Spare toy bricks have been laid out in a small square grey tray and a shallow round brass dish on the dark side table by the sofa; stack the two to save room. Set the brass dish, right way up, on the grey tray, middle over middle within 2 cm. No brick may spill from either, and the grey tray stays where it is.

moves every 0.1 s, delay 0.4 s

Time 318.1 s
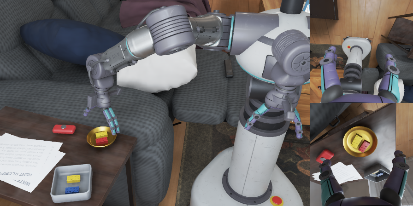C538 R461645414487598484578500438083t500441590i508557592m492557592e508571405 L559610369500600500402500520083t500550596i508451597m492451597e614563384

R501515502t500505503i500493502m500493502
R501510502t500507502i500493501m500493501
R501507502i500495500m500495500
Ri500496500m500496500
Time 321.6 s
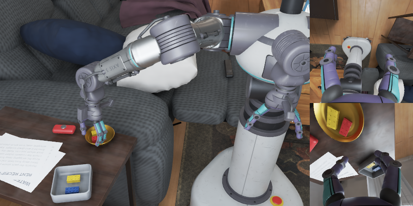C538 R457644401487598484578500438046t500470596i508527597m492528597e511574402 L559610369500600500402500520083t500550596i508451597m492451597e614563384

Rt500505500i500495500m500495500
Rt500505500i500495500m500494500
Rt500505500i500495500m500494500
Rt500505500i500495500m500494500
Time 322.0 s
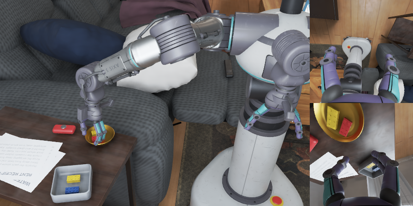C538 R457644401487598484578500438038t500473596i508521597m492523597e511574402 L559610369500600500402500520083t500550596i508451597m492451597e614563384

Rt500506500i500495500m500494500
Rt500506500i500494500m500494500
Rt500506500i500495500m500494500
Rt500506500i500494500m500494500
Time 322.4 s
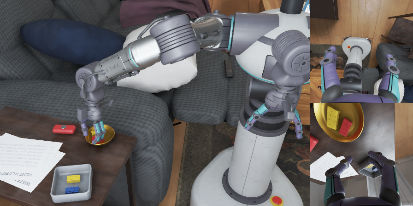C538 R457644401487598484578500438026t500479596i508516597m492516597e511574402 L559610369500600500402500520083t500550596i508451597m492451597e614563384

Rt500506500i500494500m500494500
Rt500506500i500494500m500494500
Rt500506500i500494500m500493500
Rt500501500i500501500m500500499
